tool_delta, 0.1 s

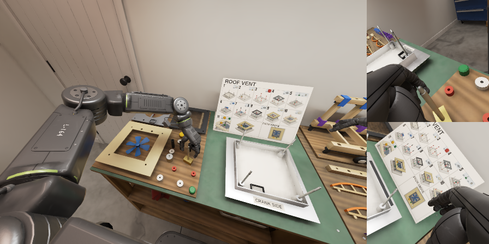R 541 314 251, 0 100 0, -18 0 98, 81, tips 13 -10 103, 18 89 104, 3 90 105, -11 90 102, -24 88 86. L 23 455 298, -16 95 -25, -83 0 56, 32, tips 13 -8 104, 13 -70 105, 5 -37 63, -8 -34 56, -18 -33 50. Base. Camera 541, 0 68 73, 100 0 0

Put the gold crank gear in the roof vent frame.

R500500500t500500500i500500500r500500500l500500500 L492501529499501499500t500500500i500501500m500501500r500500499l500500500
